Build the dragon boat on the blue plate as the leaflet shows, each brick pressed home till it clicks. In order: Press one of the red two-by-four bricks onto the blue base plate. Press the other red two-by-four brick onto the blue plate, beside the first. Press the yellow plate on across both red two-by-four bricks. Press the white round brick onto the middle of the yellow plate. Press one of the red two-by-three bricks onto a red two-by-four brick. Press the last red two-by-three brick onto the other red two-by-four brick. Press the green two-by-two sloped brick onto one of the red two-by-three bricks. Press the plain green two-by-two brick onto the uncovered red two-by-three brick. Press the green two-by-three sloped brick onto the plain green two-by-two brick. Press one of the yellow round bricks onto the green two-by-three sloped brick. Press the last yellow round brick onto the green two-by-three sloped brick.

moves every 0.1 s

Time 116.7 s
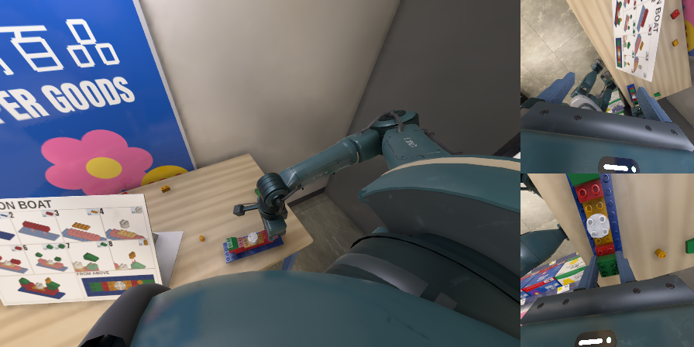C544 R505632312500600501470499595031e574553332 L398516260500600500530500595110e384492193 E467545

R500511499
hold
R500509500
hold
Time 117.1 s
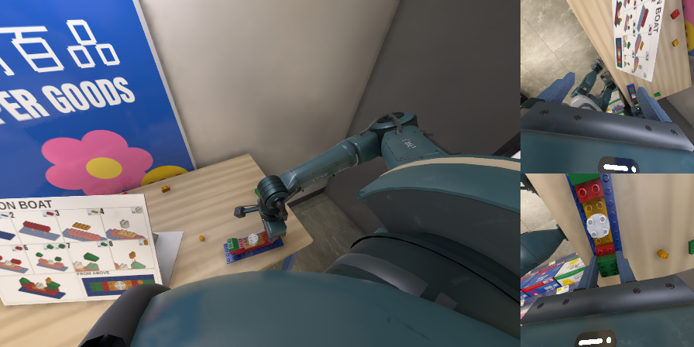C544 R505633312500600501470499595031e574553332 L398516260499600500530500595110e384492193 E467545

hold
R500504500
R500501500499500500513
R500500500
R499499500500500500500
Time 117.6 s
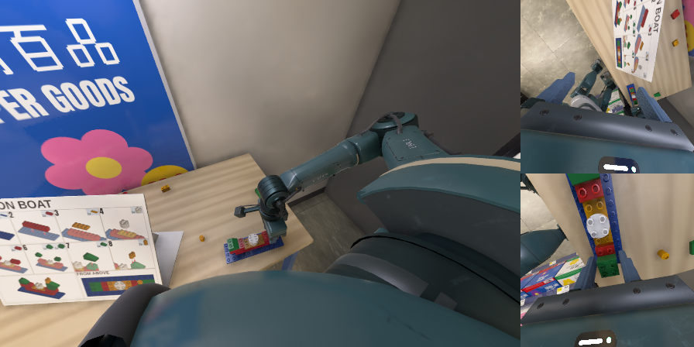C544 R506633312500600500470500595044e574553331 L398516260500600500530500595110e384492193 E467545

hold
R500497500
R500485500
R500472502500500500506
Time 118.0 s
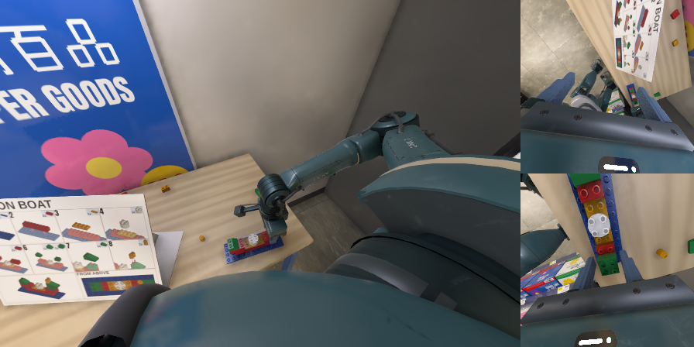C544 R505630312500600500470500595044e574552331 L398516260499600500530500595110e384492193 E467545

R503464508500501499500e509481499
R505466517500504499500e513480497
R501486534500518500500e509489497
R494509547500531500500e500500501
